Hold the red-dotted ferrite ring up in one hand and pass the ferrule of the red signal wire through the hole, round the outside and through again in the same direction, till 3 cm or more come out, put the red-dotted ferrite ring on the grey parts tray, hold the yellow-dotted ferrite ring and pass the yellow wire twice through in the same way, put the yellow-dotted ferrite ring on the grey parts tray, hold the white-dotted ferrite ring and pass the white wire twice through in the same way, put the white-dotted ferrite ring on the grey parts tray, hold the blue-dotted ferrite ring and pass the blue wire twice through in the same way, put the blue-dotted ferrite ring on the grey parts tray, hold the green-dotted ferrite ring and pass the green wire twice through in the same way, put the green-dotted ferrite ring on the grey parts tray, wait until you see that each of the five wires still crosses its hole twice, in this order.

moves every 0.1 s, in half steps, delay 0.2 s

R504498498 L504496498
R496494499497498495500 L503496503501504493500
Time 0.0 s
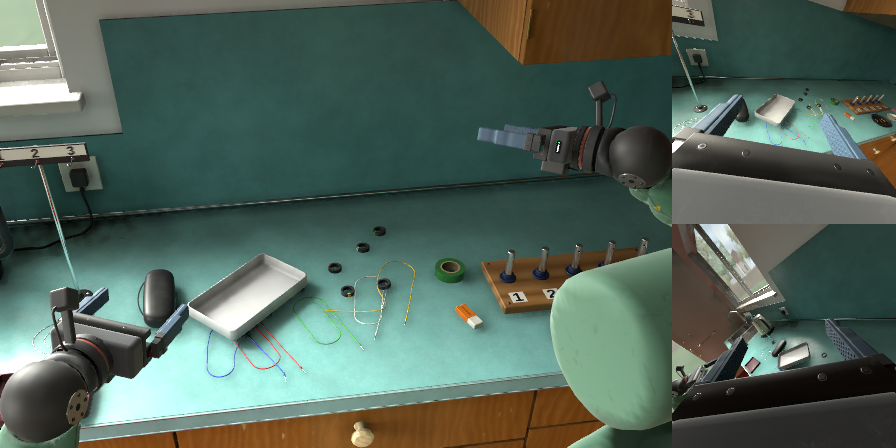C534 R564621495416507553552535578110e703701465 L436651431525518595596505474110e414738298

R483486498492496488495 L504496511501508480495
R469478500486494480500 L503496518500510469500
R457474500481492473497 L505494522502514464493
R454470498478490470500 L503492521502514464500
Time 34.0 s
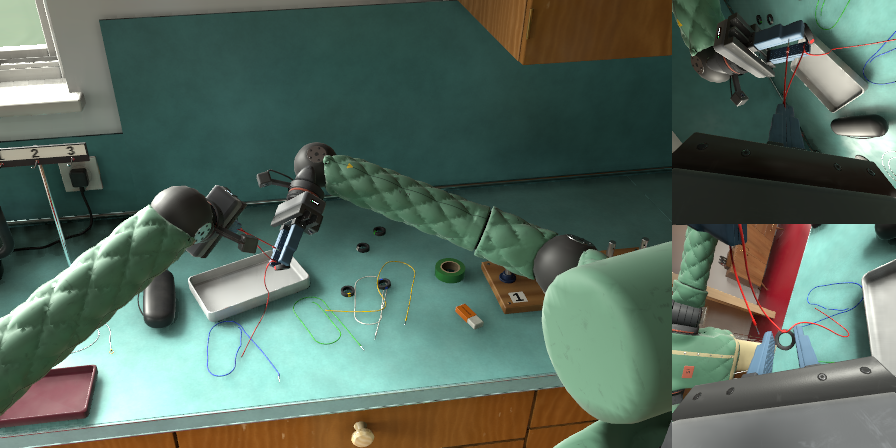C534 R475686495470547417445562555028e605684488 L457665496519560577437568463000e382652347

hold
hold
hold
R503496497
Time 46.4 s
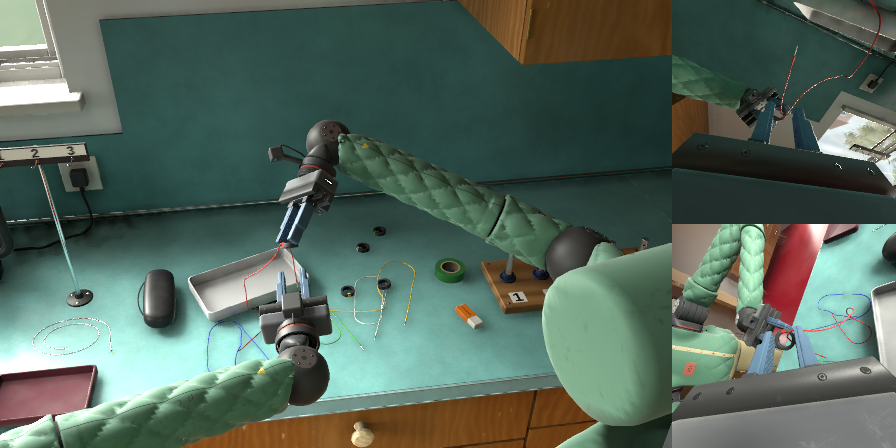C534 R479673494466547418440556557028e611681490 L482682485490489599401511492026e386668360

hold
L502496501500500500497
L502494513
L503492527501498498500
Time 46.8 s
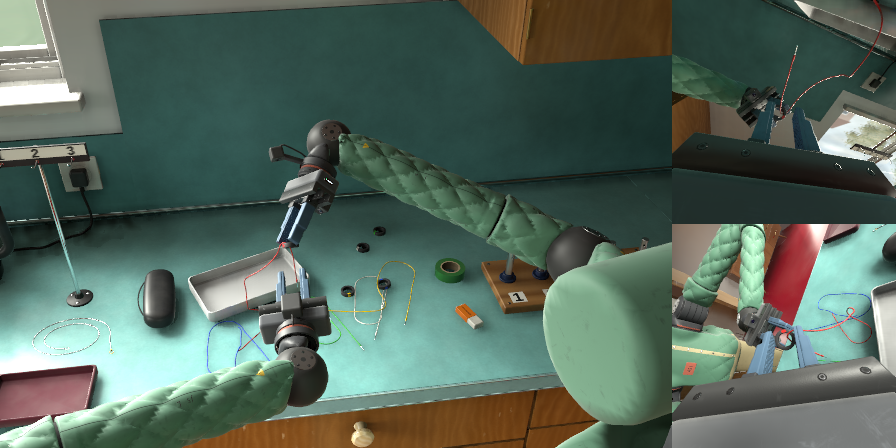C534 R480673494466547418440556557028e611681490 L482682485491489599401511492026e386668359

L502490541503498497497
L500490550
L499490547e510496535
L500492537
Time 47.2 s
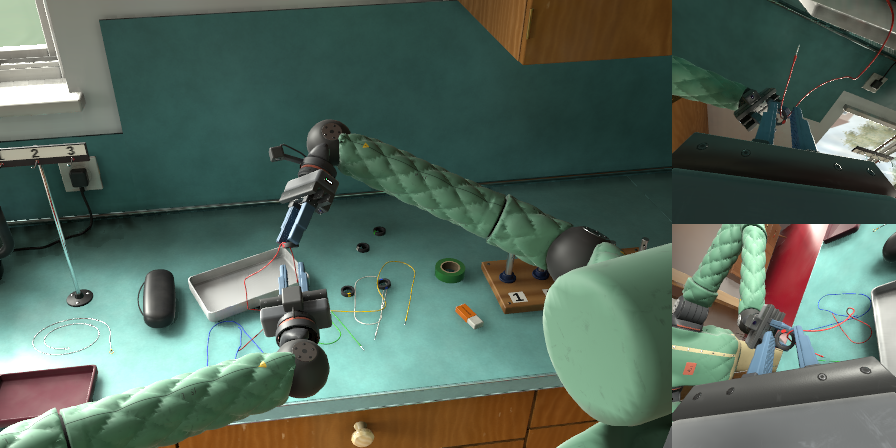C534 R480673494466547418440556557028e611681490 L482682490490488599401512491020e387669363

L500492518
hold
hold
L504498498500500500480
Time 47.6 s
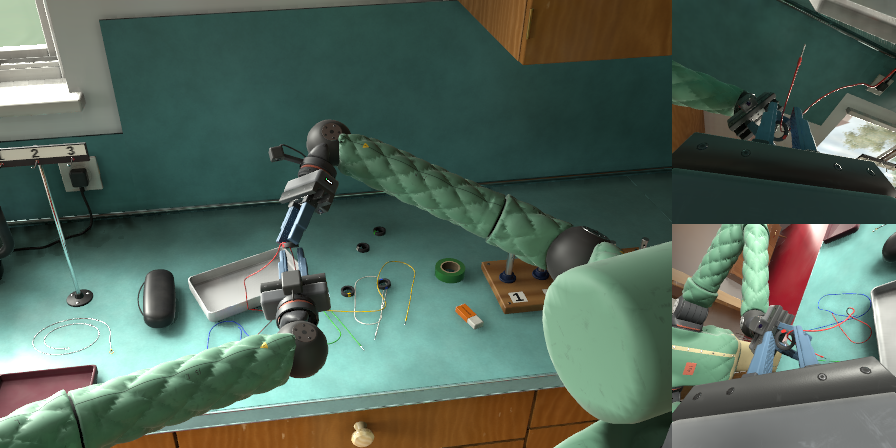C534 R479673494466547418440556557028e611681490 L481681498490488599401513491020e388668368

L504498498
hold
hold
L501498496498500499500
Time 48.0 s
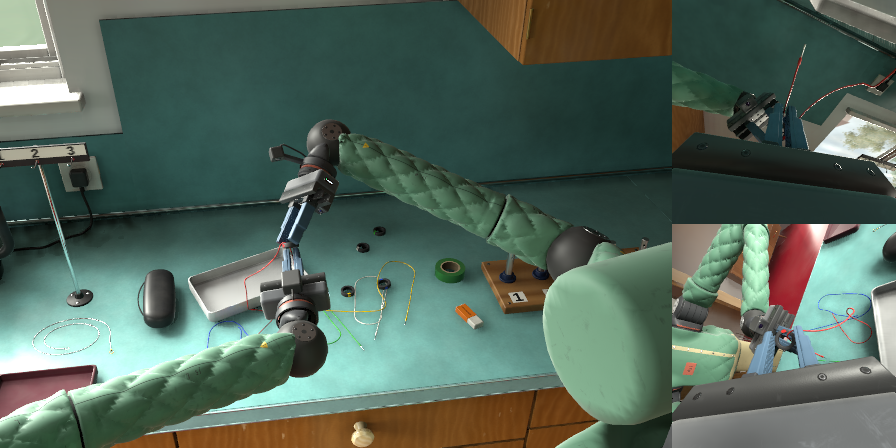C534 R480673494466547418440556557028e611681490 L481681498490488599401513491000e388668368

L497502485494504492500
L493508471490508484500
R504500498 L488512458485510477500
R503502500 L485512453482510472500
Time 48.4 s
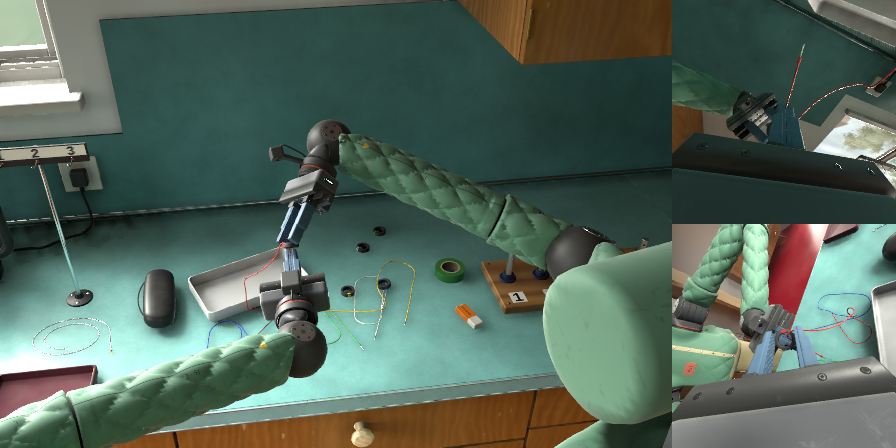C534 R479673494466547418440556557028e611681490 L481681497490490599401515492000e388667367

R504504501 L484506452479512469500
R506506502 L482504453480512467500e483474428
R506506502 L481498455480512467500e487470429
R506506502 L480494459479512469500e490474428
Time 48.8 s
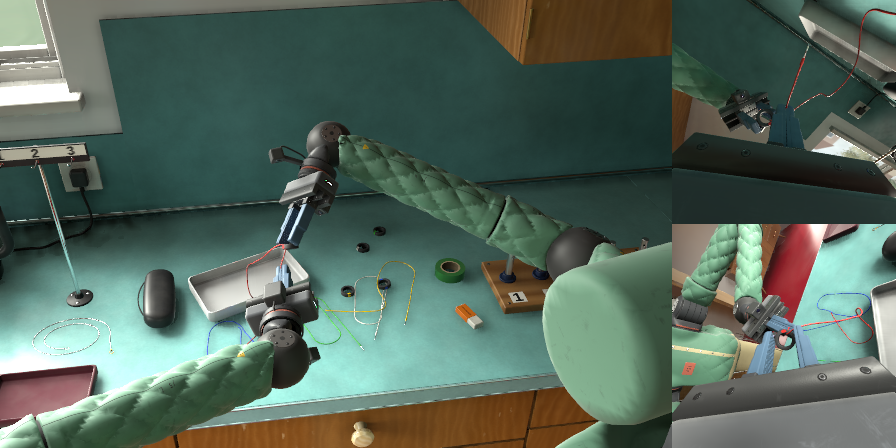C534 R479674494466547418440556557028e611681490 L477684489497503600406533496000e384665353

R505506504 L477486462478512468500
R505510504 L475480468478510468500
R506512505 L470470480475506471500
R507512504 L467462495474504475500
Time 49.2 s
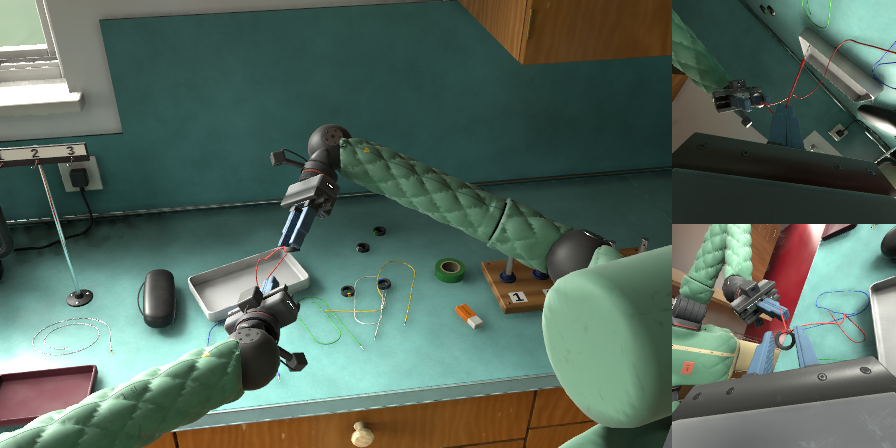C534 R480676495466547418440556557028e611683490 L473683480507517598415553497000e381659337

R509512505500498500500 L464448511473500477500
R506512505 L465440523473498479500
R505510504 L470436535472496484500
R504508501501500498500 L478440544471494488500e504450556
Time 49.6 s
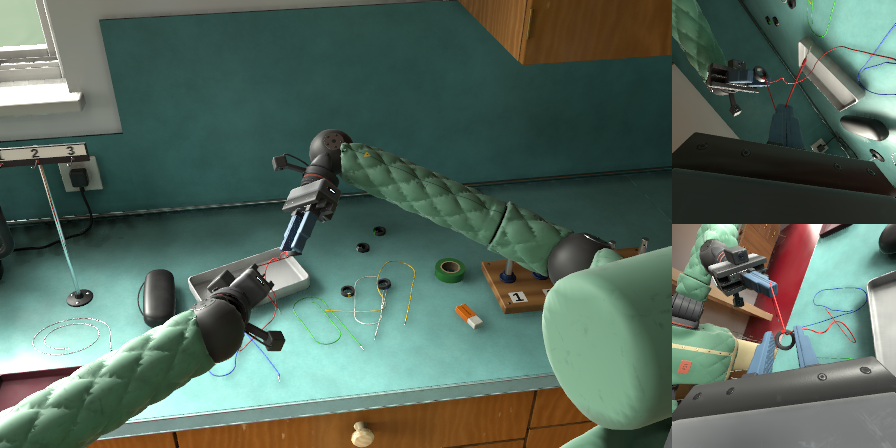C534 R481679496466546418440556557028e612684490 L466676479515532593427567489000e381653328

R507506501 L494448556470492495500e508448586
R507504501 L509460560472490502500
R504504501 L517474560476488506500
R503504500 L517478554479488509500
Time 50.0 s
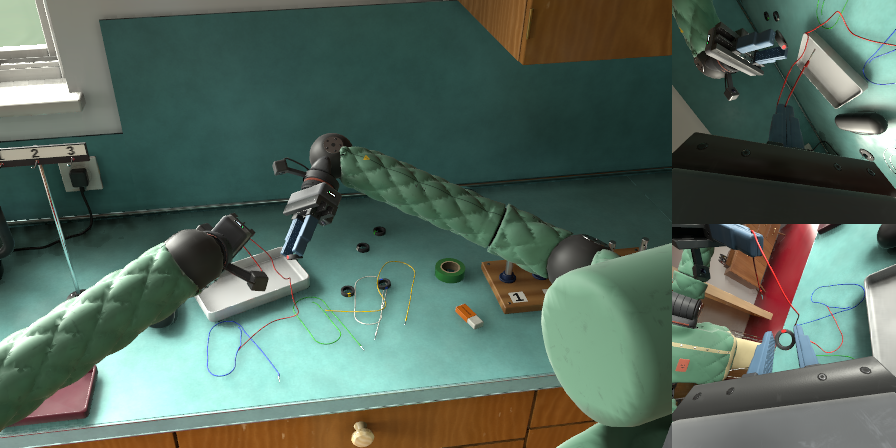C534 R481681497466547418440556557028e612685489 L460665488515549586434569472000e382643337

L518480547485488511500
L520482541487488512500
L523484538488486516500e529464589
L523486535490486518500
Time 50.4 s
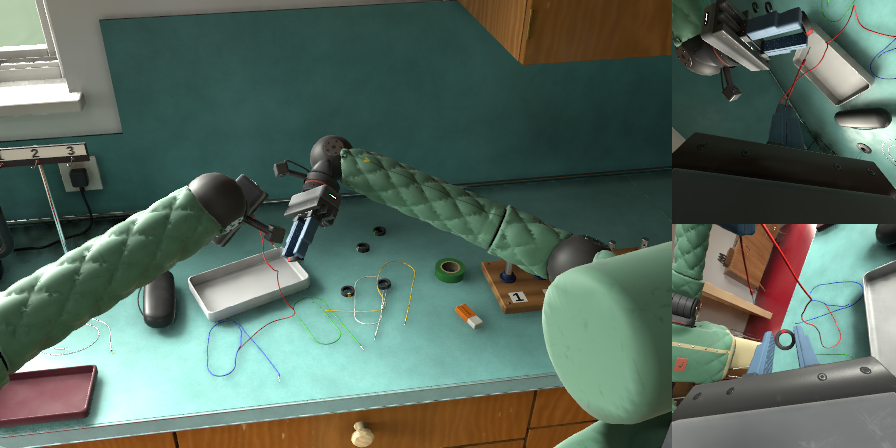C534 R481683497467547418440556557028e612685489 L463661500506562578433560457000e385636356

L520496523498488524500
L516506509504490532500
L514512496510492535500
L512512492511494530500
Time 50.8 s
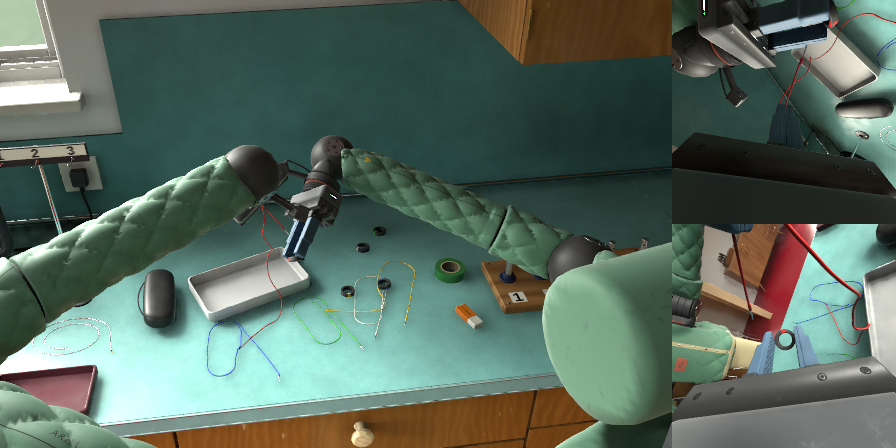C534 R481683497466547418440556557028e612685489 L467659507490567574430549447000e391629370

L509510492509496523500
L505504494507498516500e509502521
Le507498514
hold
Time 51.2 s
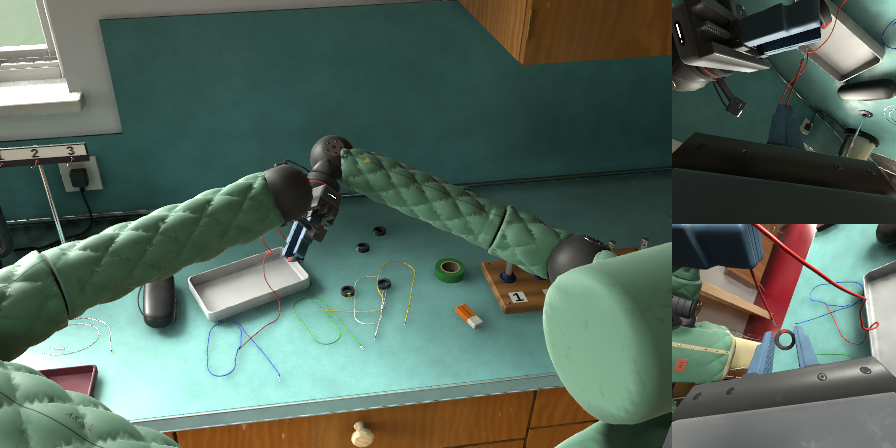C534 R481683497466547418440556557028e612685489 L469662507474558577424537447000e393628376

L504498498
hold
hold
hold
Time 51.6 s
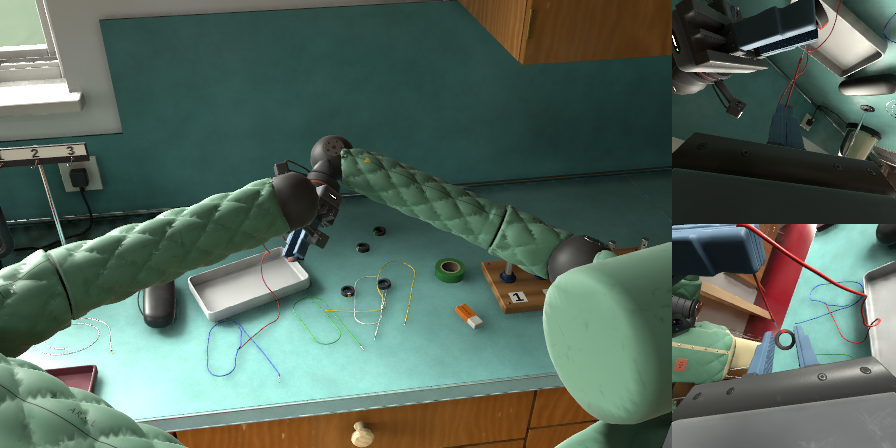C534 R481683497466547418440556557028e612685489 L469662506472556578422535447000e393627377

hold
hold
hold
L510506498
